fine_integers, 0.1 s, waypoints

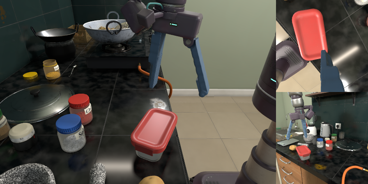R 553 142 1009, 11 -5 -99, 90 -41 12, 114. Camera 595 580 1236, 1 -86 -51, -100 -1 0
55333,14204,100920,25548,16426,928,11379

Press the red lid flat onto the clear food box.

done
